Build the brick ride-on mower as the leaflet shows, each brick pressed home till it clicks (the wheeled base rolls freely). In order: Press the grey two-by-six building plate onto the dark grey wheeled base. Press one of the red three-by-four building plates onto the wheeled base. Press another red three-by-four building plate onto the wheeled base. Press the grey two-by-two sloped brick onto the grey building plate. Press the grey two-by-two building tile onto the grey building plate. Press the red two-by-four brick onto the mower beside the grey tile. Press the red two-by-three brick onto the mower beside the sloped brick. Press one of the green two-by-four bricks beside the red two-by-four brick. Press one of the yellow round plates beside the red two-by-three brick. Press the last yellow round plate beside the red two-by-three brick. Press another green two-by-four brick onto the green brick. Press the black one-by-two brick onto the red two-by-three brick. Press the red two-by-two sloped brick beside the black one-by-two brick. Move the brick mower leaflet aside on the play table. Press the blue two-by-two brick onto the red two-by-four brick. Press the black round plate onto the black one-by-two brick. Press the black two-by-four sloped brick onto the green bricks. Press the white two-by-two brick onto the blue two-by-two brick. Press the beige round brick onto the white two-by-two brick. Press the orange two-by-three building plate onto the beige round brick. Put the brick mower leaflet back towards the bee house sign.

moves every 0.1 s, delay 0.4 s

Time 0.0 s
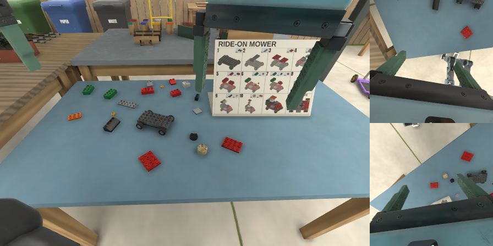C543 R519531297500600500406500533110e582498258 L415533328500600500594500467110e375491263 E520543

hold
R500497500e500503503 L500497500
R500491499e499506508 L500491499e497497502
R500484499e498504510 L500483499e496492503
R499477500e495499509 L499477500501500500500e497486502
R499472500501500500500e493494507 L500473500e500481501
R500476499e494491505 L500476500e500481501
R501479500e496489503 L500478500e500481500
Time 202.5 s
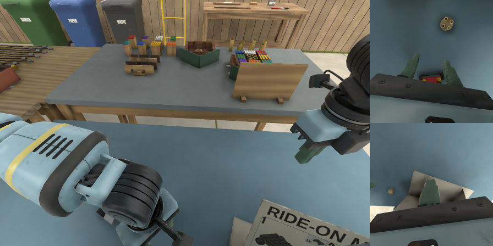C546 R562576297500600500598500521000e634533270 L487619265504600495424500435054e418542290 E493546

L500511499e505504500
hold
hold
hold
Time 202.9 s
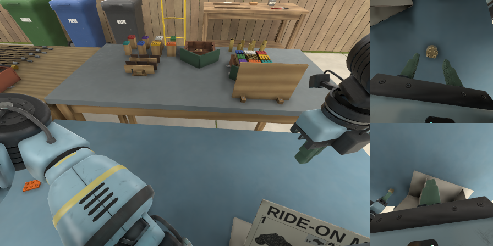C546 R562576297500600500598500521000e634533270 L494628251500600500418500443054e433550292 E493546

L500508500
L501517499
L501520499
L501517500
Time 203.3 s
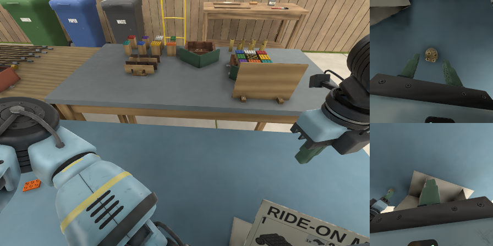C546 R562576297500600500598500521000e634533270 L494629250500600500418500443054e434550292 E493546

L500510500
hold
hold
hold
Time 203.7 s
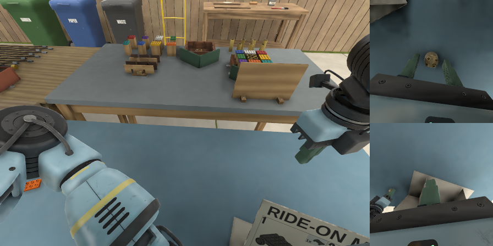C546 R562576297500600500598500521000e634533270 L494637250500600500418500443054e435555292 E493546

L500500500500500500460
L500500500500500500460
L500500500500500500460
L500500500500500500467
hold
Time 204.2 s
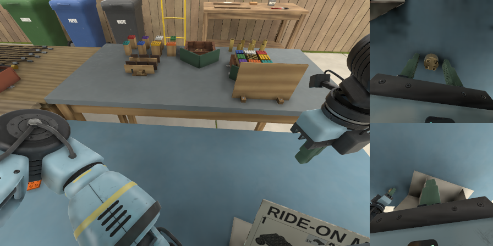C546 R562576297500600500598500521000e634533270 L494637250500600500418500443040e435556292 E493546

hold
L500494501
L500485501500499500500
L494474505500492500500
L483463514500481500500
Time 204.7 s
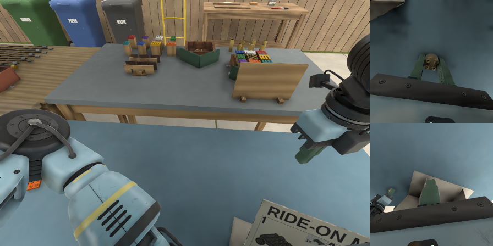C546 R562576297500600500598500521000e634533270 L494637250500600500418500443030e435556292 E493546

L472461524500468500500
L463468532500457500500
L459475536499451500500e435480479
L458477537499450500500e438481473
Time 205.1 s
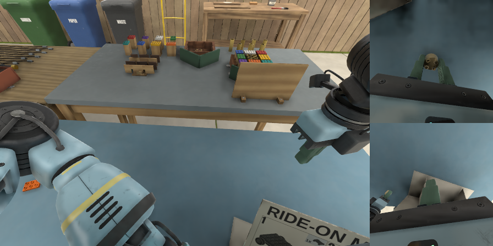C546 R562576297500600500598500521000e634533270 L491627253500600500426501432030e428549292 E493546

L458476537500450501500e443484470
L457477537500450501500e449485467
L458477537500450500500e456486466
L458476538500450500500e463488467
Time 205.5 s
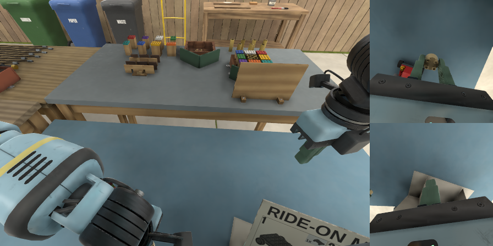C546 R562576297500600500598500521000e634533270 L474614268501600500487500401030e401540283 E493546

L461484534500454501500e472494473
L465495531500459501500e480498479
L475508522500471500500
L488517511500486500500
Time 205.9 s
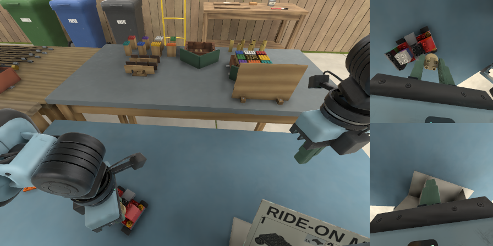C546 R562576297500600500598500521000e634533270 L456604284501600500559499419030e381534269 E493546

L497516503
L500508501501499501500
hold
L500500499500500500500
